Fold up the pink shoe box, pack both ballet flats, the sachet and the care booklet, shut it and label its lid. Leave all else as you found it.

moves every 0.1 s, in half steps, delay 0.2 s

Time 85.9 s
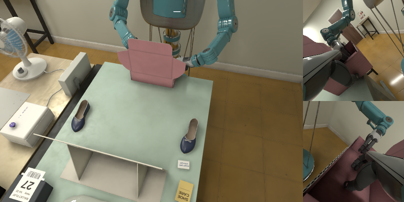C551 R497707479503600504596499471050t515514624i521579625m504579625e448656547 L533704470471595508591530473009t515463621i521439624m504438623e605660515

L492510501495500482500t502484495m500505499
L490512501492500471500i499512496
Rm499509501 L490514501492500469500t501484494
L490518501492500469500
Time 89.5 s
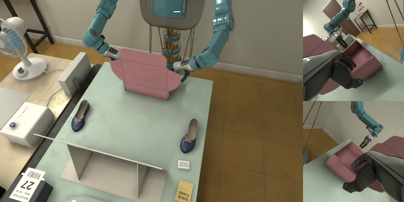C551 R458686461514599496595486472057t515511624i521582625m505583625e435640536 L530686439486599504595514472040t515481625i521426626m504426625e589642490

hold
L502500502
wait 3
R501510508500502500500 L498514504500504500500
R501520518500504500500 L495526508500506500500
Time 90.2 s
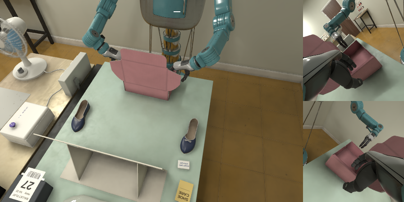C551 R458686461514599496595486472057t515511624i521582625m505583625e435640536 L530686440486599504595514472040t515481625i521426626m504426625e590642490

R499524520500504500500 L495528508
R499522514500504500500 L498522504
R502520506 L502520500
R500526504m500499501 L502520500
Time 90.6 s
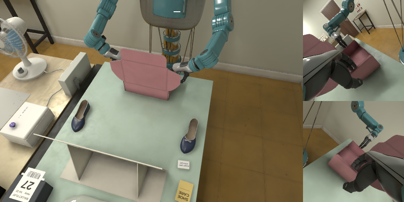C551 R458690464514599495594486470057t515511624i521582625m504583625e434643540 L529690441486599504594514469040t515481625i521426625m504426625e588642491

L504512500
R498518502 L504502500m500499502
R498498502m500498502 L504480498i501501500
R498478504m500498503 L502466498i501502500
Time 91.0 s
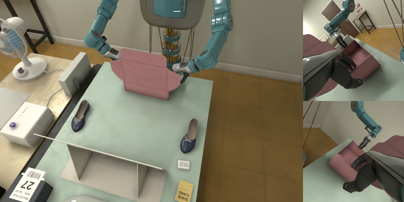C551 R459690464515599494594484469057t515511624i521582625m504583624e434644540 L529691441485599504594515469041t515481625i521425626m504425624e588642491

R500474502 L500470498
R500478500m500499500
R500490500m500500499 Li499500500
Rm500501499 L500500500
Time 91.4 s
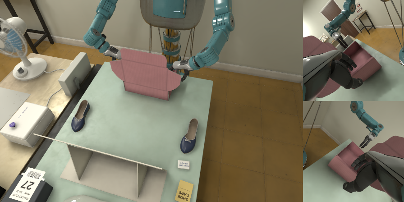C551 R459687464514599496594486469056t515511624i521582625m504582627e433643540 L529686441487599504594514469040t515481625i522426626m504425626e590642491

hold
hold
hold
Lt500501500i500498500m500501499
Lt500507501i499490501m500510495
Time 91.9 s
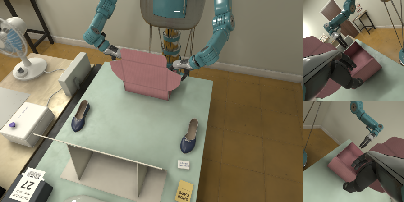C551 R458686464513599496594486469057t515511624i521582625m504582625e433643540 L529685441487599504594514469040t515481625i521426626m504425626e590642491

Lt500519501i497482501m501523479
Lt500525500i495475499m502528461
Lt500522498i496479497m502518458
Lt500514497m501506474
hold
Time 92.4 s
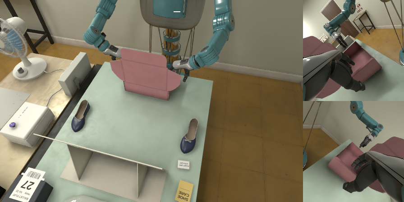C551 R458686464513599496594486469057t515511624i521582625m504582625e433643540 L530686441487599504594514469055t515498626i518406627m505450602e590642491

Lm500501496
hold
hold
Ri500501500m500499500
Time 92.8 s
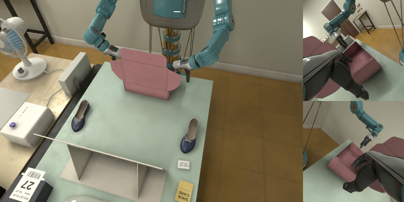C551 R458686464514599496594486469057t515511624i521582625m504582625e433643540 L529686441487599504594514469071t515512623i516395624m506456575e590642491

Rt500495501i499507501m500488496
Rt500487501i496513501m501470479
Rt500482500i495518499m501466461
Rt501483498i496515497m501478458
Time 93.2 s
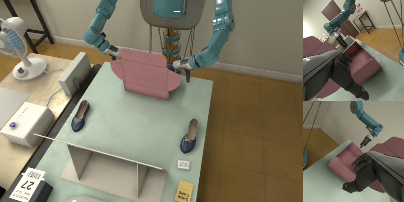C551 R458686464514599496594486469058t515508625i520587626m504574622e433643540 L529686441487599504594514469071t515512623i516395624m506457574e590642491

Rm501492473
Rt500495499i499503499
Rm501499496
hold
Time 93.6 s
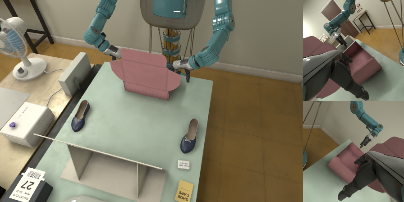C551 R458686464514599496594486469069t516489623i516602625m506544577e433643540 L529686441487599504594514469071t515512623i516395624m506457574e590642491

Rm500500499
hold
R496498504t500506501i500496501 L504498500t500490501i499504501
R487494511t500512502i500490502 L516496501t500485502i499510502
R476490522500506500500t500515501i500488501 L530492502500494500500t500484501i500511501
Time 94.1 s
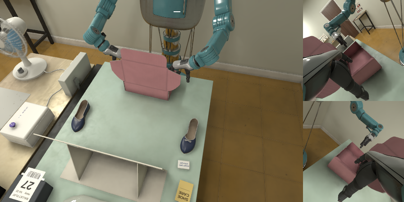C551 R458686464514599496594486469072t515488623i516606624m506544575e433643540 L529686441487599504594514469071t515512623i516395624m506457574e590642491

R470488528500516502500i499487500 L540490503502484500500t500487500i500512500
R462486529498526504500i499489500 L544490501502474500500t500489500i500510500
R454488525498534504500t500501498i500488500 L548490495502466502500t500487500i500511500
R447494516498538504500t500502498i500488500 L551492489502460502500t500488500i500511500
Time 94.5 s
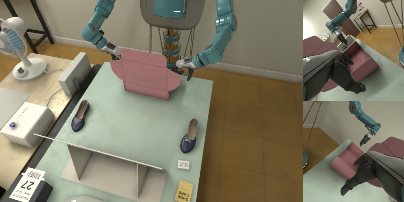C551 R453684469512599495592487462047t515504627i515589625m506544575e428645549 L536684441486599504596514477044t515493624i515410625m506457574e597645494

R444502504498540504500t500508500i500489500 L551496483502460502500t500490500i500511500
R442506492496540504500t500511500i500488500 L550500477502460502500t500491500i500512500
R445508482496538504500t500511500i500494500 L546502469502460502500t500501500i500503500
R450508472498538504500t500510500i500494500 L543504465504460502500t501491498i501511498m500500498
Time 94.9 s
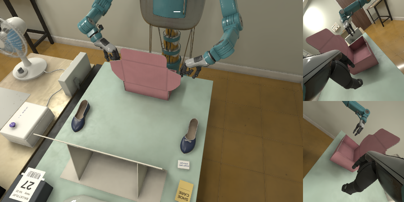C551 R442683471507599490578488439035t515509625i515575626m506544575e423647559 L546682439484599501599516504024t515479624i515424626m506457574e607649500

R456508465498540504500t500510500 L541506463502460500500t500498500i500505500m500499500
R463506457496540506500t500500499 L537508460502460500500t500499500i500502500
R467506452496538506500t500508498i501489497m500500498 L533506456502460502500t500492498i501509498m500499500
R471506448498538506500t500503500i500499500m500500499 L525508454502460502500t500501500i500501500m500500501
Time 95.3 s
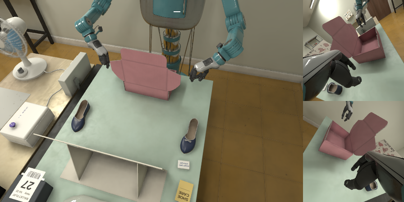C551 R432684465501599487558489420019t515522625i515568626m506544575e424647558 L555683431484599498593516532014t515474624i515433625m506457573e611650503

R478506444498540504500m500500501 L517508451502460500500t500497500i500504500
R480504442496540506500t500501500i500502500m500500501 L508506448502460500500t500503501i499496501
R482502443496540506500t500502500i500502500 L500504448500460502500
R484502445496538506500 L491504449500460502500
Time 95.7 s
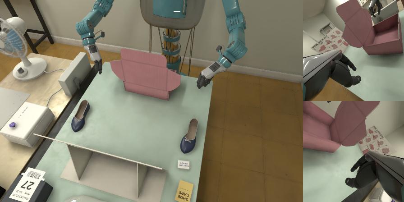C551 R426685455495599486537489408015t515525624i515565625m506544574e427647554 L559685423483598496582516555011t515472624i516436625m506456574e610650503

R485502449496538506500 L487506455500460500500
R487504453498540506500 L487504459502460500500
R489504455498540506500 L486504465502460500500
R491502459496536506500 L488502467500462502500
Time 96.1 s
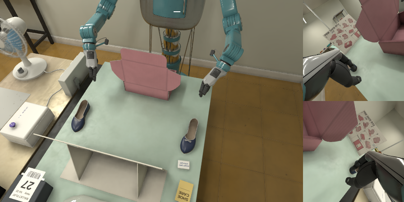C551 R422686443487598486508487401014t515527624i516567625m506544574e435646543 L558686411484598492560516578013t515473624i515433625m506456574e603650500

R490502467498528504500 L490502471500472500500
R492500475498518504500 L493502479500482500500
R497500486 L495502490
L498500496
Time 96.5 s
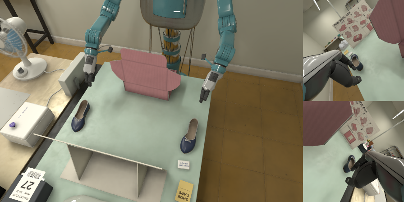C551 R420687436482598488487485402013t515527624i516567625m506544574e440645537 L556686405485598489541516590013t515473624i515433625m506456574e598650499

R500500500500500500500
R500500500
hold
B507499500
B521497499
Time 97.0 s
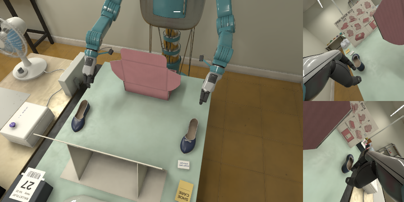C551 R419687434481597488483485403013t515527624i516567625m506544574e441644535 L556686404486598489538516591013t515473624i515433625m506456574e596649498

B535495498
B540494498
B533495498
B518498499
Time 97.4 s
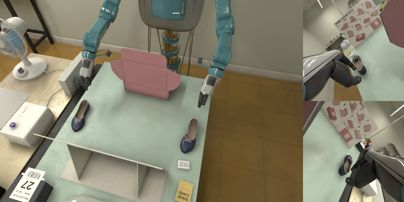C551 R416686428480597488483484403013t515527624i516567625m506544574e437644528 L552686397486598489538516591013t515473624i515433625m506456574e593649491

hold
hold
hold
hold
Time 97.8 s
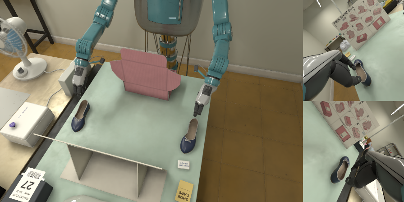C551 R411687419481597488483485403013t515527624i516567625m506544574e434644520 L548686387486598489539516591013t515473624i515433625m506456574e588649482

hold
hold
R502532502 L502532500
R502562502500502500500 L504564498500502500500
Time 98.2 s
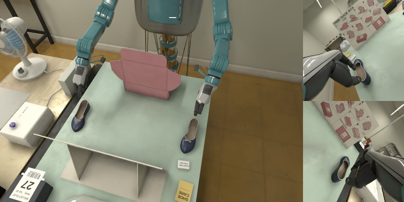C551 R411687419481597488483485403013t515527624i516567625m506544574e434644520 L548686388486598489539516591013t515473624i515433625m506456574e589649482

R502568502 L504568498
R502548500 L502548498
R500540500 L500540500
R500536500 L500536502
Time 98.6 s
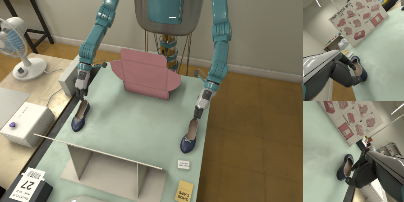C551 R411697419480597489482485403013t515527624i516567625m506544574e436645519 L548697387486598489539516591013t515473624i515433625m506456574e587650482

R500522500 L500524500
R500508500
R500500500
Rt500502500i500498500 Lt500498500i500502500
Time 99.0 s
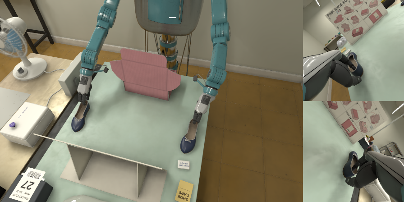C551 R412703419480597488482485403013t515527624i516567625m506544574e438644518 L548703388486598489539516591013t515473624i515433625m506456574e586650482

Rt500504500i500496500 Lt500496500i500505500
Ri500496500 Lt500496500
Rt500504500i500496500 Lt500496500i500505500
Rt500503500i500495500 Lt499497500i500505500
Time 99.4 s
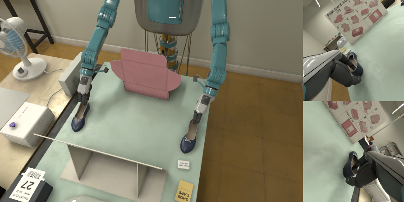C551 R412703419480597488482485403011t515528624i516565625m506544574e438644518 L548703387486598489539516591011t515471624i515435625m506456574e586650482

Rt499503500i500495500 Lt500497500i501505500
Rt499503500i500495500 Lt500497500i501505500
Rt500504500i501495500 Lt500496500i501505500
Rt500504500i500495500 Li500505500
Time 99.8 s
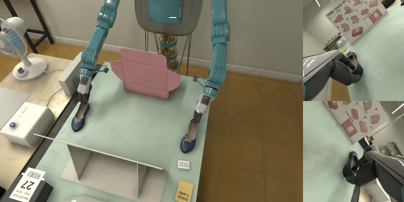C551 R412703419480597488482485403004t515533624i516559625m506544574e438644518 L548703388486598489539516591003t515467624i516441626m506456574e586650482

Rt500504500i501495500 Lt500496500i500504500
Rt500504500i501496499 Lt500496500i500500499
Rt500503499i501495498 Lt499500500i501502499
Rt501512495i502486494m500500498 Lt501491496i502513495m500500498
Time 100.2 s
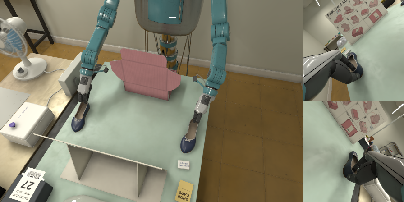C551 R412703419480597488482485403000t515537624i516554626m506544574e438644518 L548703387486598489539516591000t515463624i516446626m506456574e586650482

Rt503521491i504479490m500500497 Lt502481492i504523490m500500497
R500498500m500500497 L500498500t504473488i506529486m500500497
R500490500t502512496i502488495m500500497 L500490500m500500497
R500478500t502510497i502489496m500500497 L500478500i505526486m500500497
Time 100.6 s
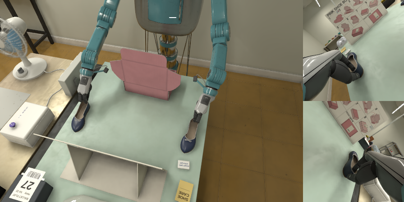C551 R412703419480597488482485403000t515539623i517551625m506544572e438644518 L548703388486598489539516591000t515462624i517449625m506456572e586650482

R500456500t502511496m500500497 L500456500m500500497
R500438500m500500497 L500436500m500500497
R500428500t502513496i502487495m500500497 L500426500
R500432500t503515494i503484493m500500497 L500432500t504474488m500500497
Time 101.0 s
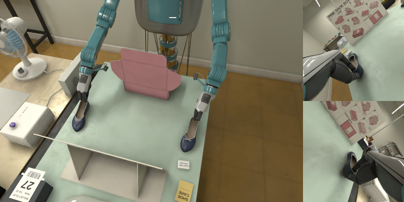C551 R412697419480597488482485403000t514538624i517552625m506544568e436645520 L548697388486598489539516591000t515462624i517449625m506456568e588650482

R500456500t504518493i503481491m500500497 L500456500
Rt505520492i504479490 Lm500500497
R500498500t505523490i503477488m500501498
Rt506525488i504475486
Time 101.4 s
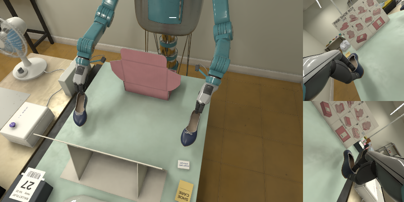C551 R412686420480597489482485403000t514539623i519551625m506544564e434644520 L548686388486598489539516591000t515461624i517449625m506456565e589649482

Ri504475486 Lt505474488m500499499
hold
Rt508524489i505475487
hold
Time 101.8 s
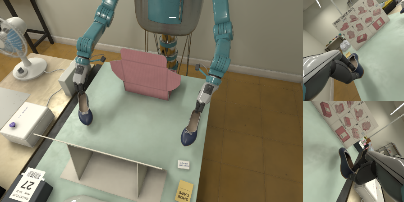C551 R411686419480597489482485403000t512540623i517551625m506545563e434644520 L548686388486598489539516591000t515461624i517449625m506456563e589649482

hold
R501476538498500500500 L518480527
R503456578 L536462557
R506454613 L550454584
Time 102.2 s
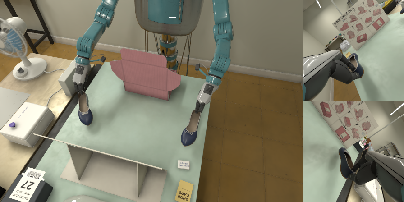C551 R412685420480597488482485403000t513540623i517551625m506545563e433646523 L548686388486598489539516591000t515461624i517449625m506455563e591650483

R511464627500498500500 L554462596500502500500
R517480633498486498500t509524489 L557476602500518502500
R519488636496472496500 L557486604500536504500
R521494638494462494500 L559492606500554504500e596486567
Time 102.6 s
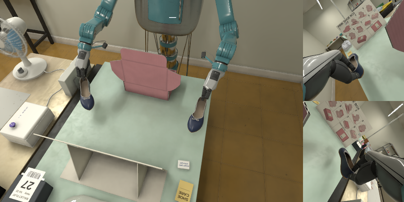C551 R413677439480597487482483403000t513540623i517551625m506545563e427653539 L557678403486598489540516590000t515461624i517449625m506455563e602655493

R523498638495456492500 L555496608500564504500e588476562
R531500632495452492500 L545498609500568504500e576472557
R546500621493450489500 L526498612500570506500e559474548
R573500577493452489500 L489498603500570506500
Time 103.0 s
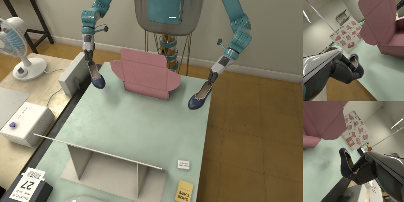C551 R417676467488597479505480402000t513540623i517551625m506545563e418653570 L569676424481598493567518572000t515461624i517449625m506455563e621653507

R595500523493452491500 L450500589500570506500
R603500465493452491500 L414502560500570504500
R599500429493452489500t510524489i505475487 L391500535500570506500
R598500413493454489500e516536383 L380500522500568506500
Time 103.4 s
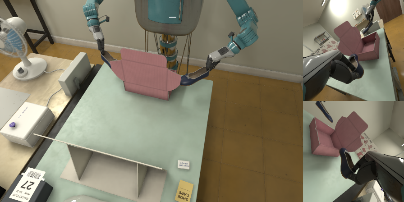C551 R432676483501596472537473411000t513540623i517551625m506545563e412645588 L567676446477597502592521532000t515461624i517449625m506455563e628650513

R600500411493458491500 L379500518500564506500
R608500417494472494500 L381500516500550504500
R610500423496488498500 L381500514500530502500t506474488i505526486
R603502433 L387500514500512502500
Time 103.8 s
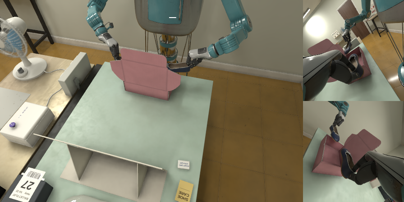C551 R456676465518594470563466430000t514539623i517551625m506545563e417653561 L541676453478597514595524481000t515461624i517449625m506455563e609652493

R588502444 L397502513
R559510464500500502500 L421510511498500500500
R529522480500500504500 L445524506498500498500
R511544491501500508500 L472544502496500496500
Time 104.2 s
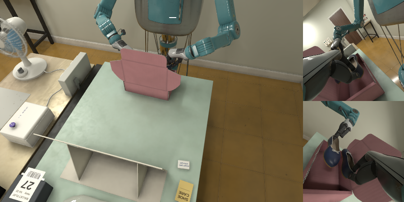C551 R475677452519594470564465432000t515539623i517551625m506545563e428657547 L518677455479596516593525472000t515461624i517449625m506455563e595654488

R506560494503500512500 L488562499496498494500
R504570498505500514500 L498570498497498492500
R502570498505500516500 L498570498497500492500
R502558496505500518500 L498558500495500490500
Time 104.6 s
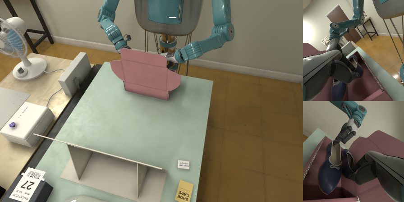C551 R478685451513595472566470431000t515539623i517551625m506545563e431658545 L513685456483597515594521472000t516461624i517449625m506455563e591655489

R502544498506500522500 L498544500495500488500
R504536498508500525500 L498536500495500486500
R504532498508500525500t507519492i503481491 L496532500495500486500t504480492i504520491
R502520498505500516500t502507498i501494498 L498520500497500490500t501493498i501507498
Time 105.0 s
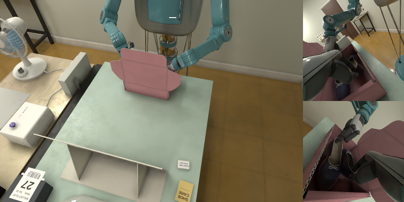C551 R478698450498597477570485430000t515539623i517551625m506545563e435659543 L513699455491599511595511471000t516461624i517449625m506455563e588656490

Rt499500500i499501500 L500506500t500501500i500499500
Rt499499500i499501500 Li500499500
Rt500499500i499502500 Lt500501499i500498499
Rt501498499i500502499 Lt501501500i500498500
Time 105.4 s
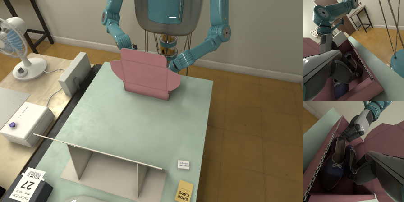C551 R478702450489597480571493430000t514538624i517553626m506545563e437659541 L513702455497600510596505471000t515463624i516447626m506455563e587656490

Rt501495500i499507500m500500502 Lt500505500i499493500m500500502
Rt501493500i499510499m500501504 Lt500507500i499490499
Rt500496501i499508500m500500505 Lt500505501i499493500m500501506
Rm500499506 Lt500501500m500501504
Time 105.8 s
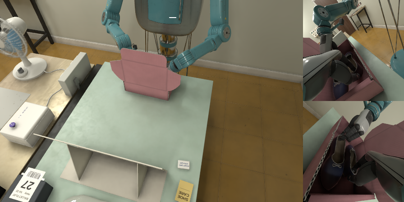C551 R478702450489597480571493430000t515535623i516555625m506545563e437659541 L513702455497600510596505471001t516465624i516444626m506455563e587656490

R500498500t500498501i499502501m500499504 L500498500t500501500i500498500m500501507
R500482500m500500502 L500482500i500499500
R500460502t501497500i500503500m500500502 L500460500t500503500i500498500m500500505
R500438504t500495500i500505500m500500502 L502436502t500506500i500495500e506494494
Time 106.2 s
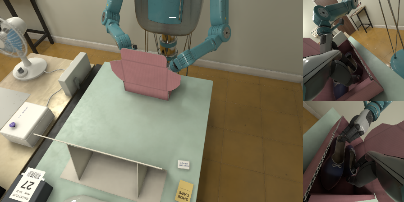C551 R478701450489597480571493430009t515530624i515564625m506544570e437659541 L513702455497599510596505471008t515470624i516436625m506457571e587656489

R499426508m500500502e493492491 L506424506
R499434508t500497500m500500502 L506434506
R500452506 L506454504
R498476502m500499501 L502476502
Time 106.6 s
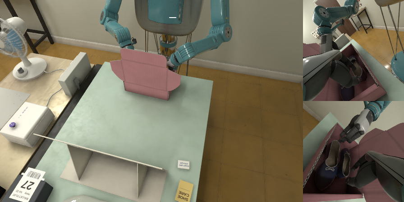C551 R478690451489597479571493430015t515526625i515568625m507544572e435658540 L513690456497600509596506471015t515475624i516432625m506457574e588655488

R500492502 L500492500
hold
hold
hold
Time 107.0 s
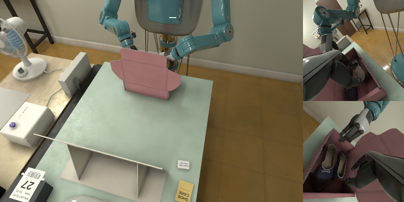C551 R478684452489597480571493430017t515525624i515569625m507543574e434657539 L514684457497600510596505471017t515476624i516431625m506457574e589654487

Rt500499500i500502500
Rt500491502i500511502
Rt500478501i500524501
Rt500473500i500527499
Rt500473497i500524496
hold
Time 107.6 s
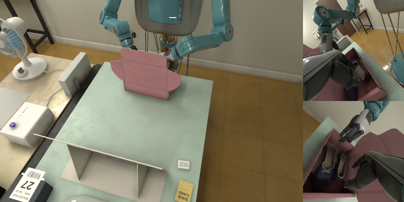C551 R478684452489597480571493430041t515510626i515587627m507543574e434657539 L514684457497600510596505471017t515476624i516431625m506457574e589654487

hold
hold
hold
hold
Li499498501
